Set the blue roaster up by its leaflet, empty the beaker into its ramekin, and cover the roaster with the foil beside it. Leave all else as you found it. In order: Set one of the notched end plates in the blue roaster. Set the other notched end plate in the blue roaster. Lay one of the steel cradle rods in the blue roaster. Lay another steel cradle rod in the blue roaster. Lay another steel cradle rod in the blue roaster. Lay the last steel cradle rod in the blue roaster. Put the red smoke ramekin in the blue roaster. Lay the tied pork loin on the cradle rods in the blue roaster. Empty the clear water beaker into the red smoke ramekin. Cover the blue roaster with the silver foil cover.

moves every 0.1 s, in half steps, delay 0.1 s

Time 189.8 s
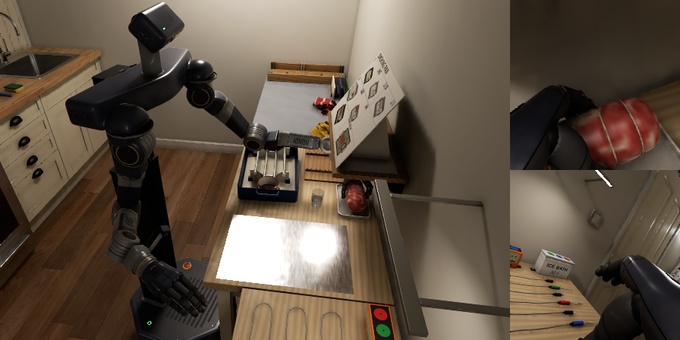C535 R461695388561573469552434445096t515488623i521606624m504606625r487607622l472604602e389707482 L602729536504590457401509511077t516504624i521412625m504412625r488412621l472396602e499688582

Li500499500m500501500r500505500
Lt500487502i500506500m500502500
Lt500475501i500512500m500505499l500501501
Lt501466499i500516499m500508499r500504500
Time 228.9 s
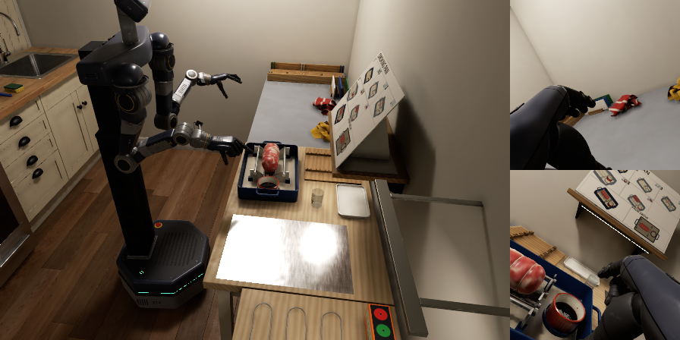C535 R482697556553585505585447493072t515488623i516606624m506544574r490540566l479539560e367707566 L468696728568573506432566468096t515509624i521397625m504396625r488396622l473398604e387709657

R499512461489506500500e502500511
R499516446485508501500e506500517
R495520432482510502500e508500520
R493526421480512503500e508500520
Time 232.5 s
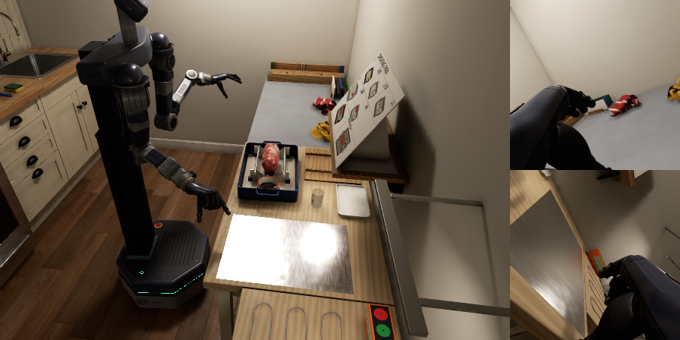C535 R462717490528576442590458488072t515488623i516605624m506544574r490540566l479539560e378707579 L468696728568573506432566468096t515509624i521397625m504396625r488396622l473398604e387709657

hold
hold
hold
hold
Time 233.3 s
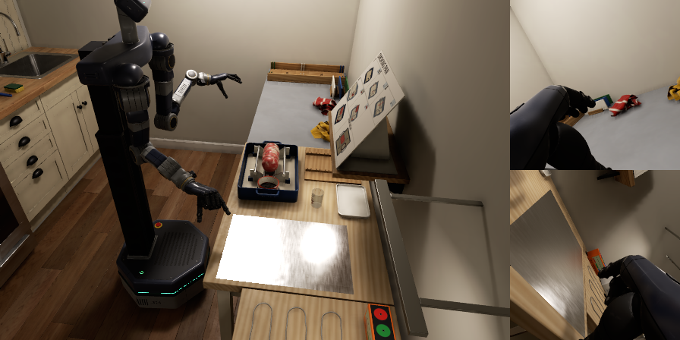C535 R462717490528576442590458488072t515488623i516605624m506544574r490540566l479539560e378707579 L468696728568573506432566468096t515509624i521397625m504396625r488396622l473398604e387709657

R515546478
R521566465i500494501
R525578460499502502500t500504501i500494502
R521574465t500508502i500490502m500500498r500501498l500500498
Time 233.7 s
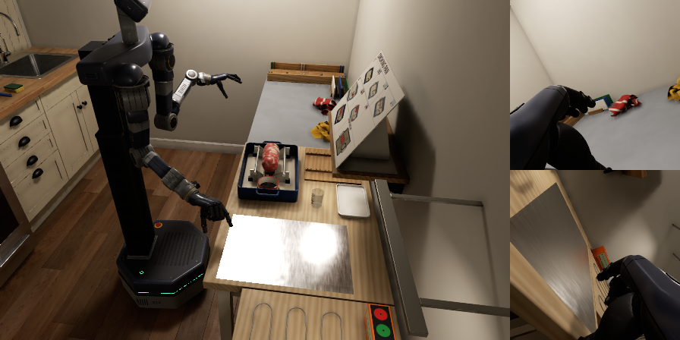C535 R467728485527576442590459488060t515496624i515599625m506544574r490540566l479539560e379708575 L468696728568573506432566468096t515509624i521397625m504396625r488396622l473398604e387709657

R517562477t500499500i500498500m500499500r500501500l500500499
R511546489500500500500t500497499m500500501r500500501
R503532499t500496499i500504499m500500501l500500501
R491518501500500496500
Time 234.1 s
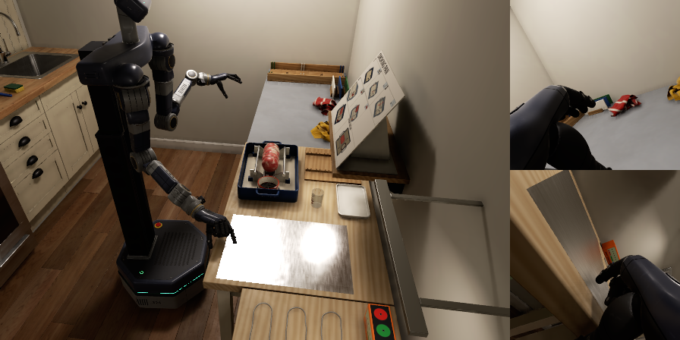C535 R470741480526577441590459487058t515497625i515596626m506544574r490540566l479539559e381709569 L468696728568573506432566468096t515509624i521397625m504396625r488396622l473398604e387709657

R480510503498500493500
R469508503500500489500
R463508503499500487500
R458508504499500487500i501496501
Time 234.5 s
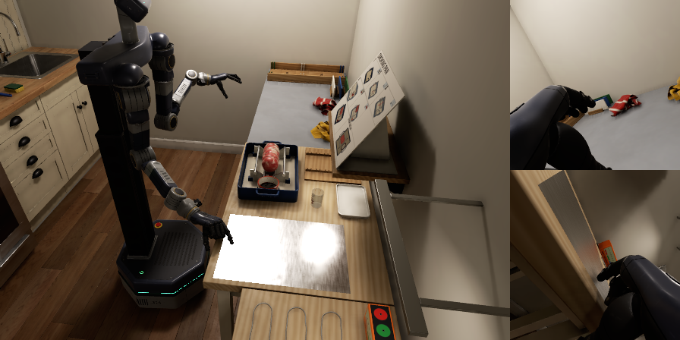C535 R466743481532574441587453487060t515496624i514600625m506544574r490540566l479539560e380709572 L468696728568573506432566468096t515509624i521397625m504396625r488396622l473398604e387709657

R458510504499500487500
R458508504497500484500i501495501
R461508502497500486500
R465508502498500489500i501494501
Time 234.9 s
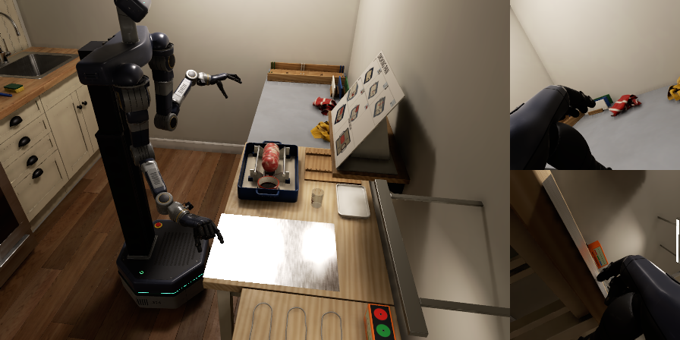C535 R458744482540569439581443488060t515496624i514599625m506544574r490540566l479539560e378707578 L468696728568573506432566468096t515509624i521397625m504396625r488396622l473398604e387709657

R473506503499500491500t500503500i501494500
R485502501498500493500t500505501i501494502r500500499
R496498499500500494500t500503500i500495501r500500499
R503496499500500494500i500495501
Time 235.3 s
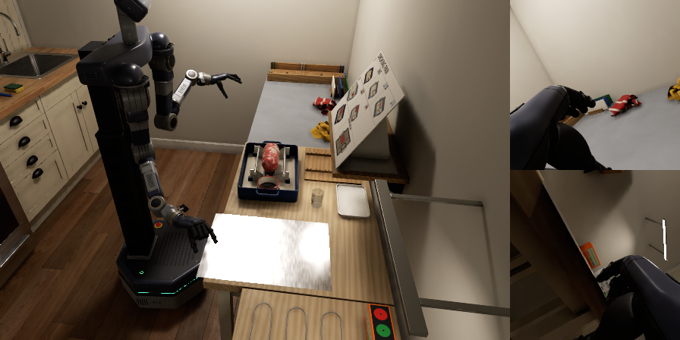C535 R454745482544565438577437489056t515500625i515597625m506544574r490540566l479539560e379707580 L468696728568573506432566468096t515509624i521397625m504396625r488396622l473398604e387709657

R502494501500500496500t500505500i500491500m500500498r500500498l500500498
R500494500500500496500t500504500i501497500m500499500r500500501l501500500
R500494500498498493500t500504500i501498500m500500501r500500501l500500501
R500496500498500493500t500503500i500497500m500500501l500500501
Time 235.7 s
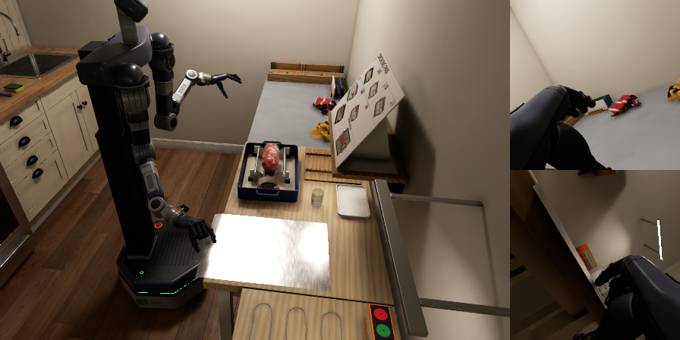C535 R455744482547563438575434489048t515504625i515590626m506543574r490540565l479539559e379707580 L468696728568573506432566468096t515509624i521397625m504396625r488396622l473398604e387709657

R498496499500500494500t500503500
R498498499500500494500t500503500
R501496498498500493500t500503500i500497500
R503496499498500495500t500503500
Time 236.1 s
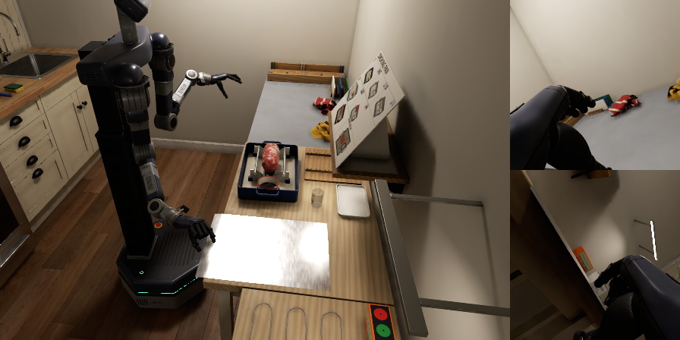C535 R455743482550560438571430490043t515507625i515587626m506543574r490540566l479539560e380707580 L468696728568573506432566468096t515509624i521397625m504396625r488396622l473398604e387709657

R503498499500500496500t500503500i500493500
R503498499500500494500t500503500i500497500
R503496499498500493500t500506500i500497500
R503496499498500493500t500503500i500495500
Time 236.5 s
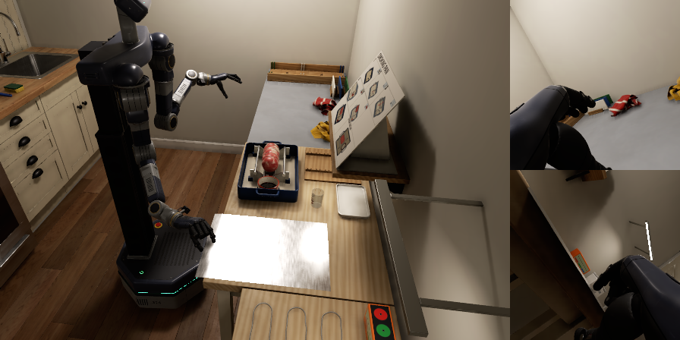C535 R456742481553558438568427490037t515511625i515582626m506543574r490540566l479539560e380707579 L468696728568573506432566468096t515509624i521397625m504396625r488396622l473398604e387709657

R503496499500500494500t500506500
R503496499500500496500t500503500i500495500
R504496501498500495500t500507500i500494500
R504496501498500493500t500504500i500494500
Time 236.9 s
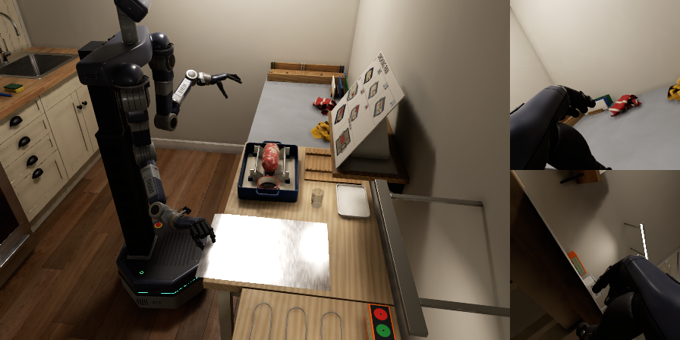C535 R457741481555555437565424491028t515517625i515576626m506543574r490540566l479539560e381707579 L468696728568573506432566468096t515509624i521397625m504396625r488396622l473398604e387709657

R503496499500500494500t500504500i500493500
R501496498500500494500t500505500
R503496499498500493500t500505500i500494500
R503496499498500495500t500505500
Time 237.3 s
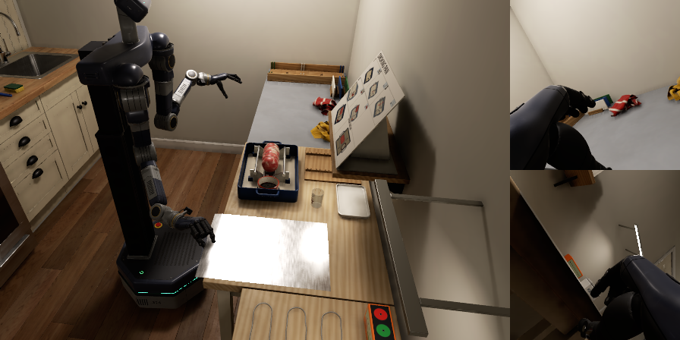C535 R458741481558552437561421491018t515523625i515569626m506543574r490540566l479539560e381708578 L468696728568573506432566468096t515509624i521397625m504396625r488396622l473398604e387709657

R502496501500500496500t500506499i500494499
R502496501500500494500t500506499
R503496499500500494500t500502499i500496499
R501494498t500505499i501493499m500500498r500500498l500500498
